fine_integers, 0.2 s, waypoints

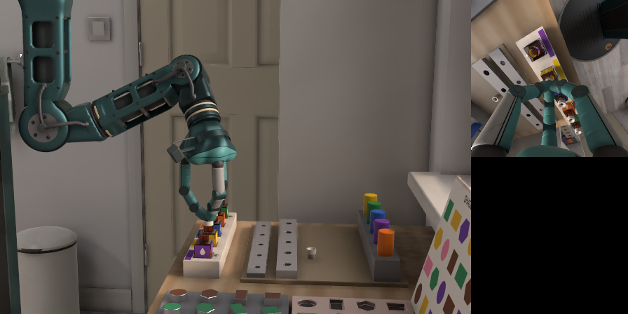R 342 -37 89, 2 0 -100, -52 85 -1, 0, tips 0 -7 152, 6 4 152, -6 4 152. Base. Camera 471 -1232 422, -7 98 -19, 100 7 0
34162,-3704,8868,-8509,30072,-100,0,0,-729,15178,633,366,15177,-638,369,15193,0,0,0

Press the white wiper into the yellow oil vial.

34057,-3812,8811,-8544,30236,-9,0,0,124,14828,-414,-233,14627,462,-282,14644,-21,0,-4
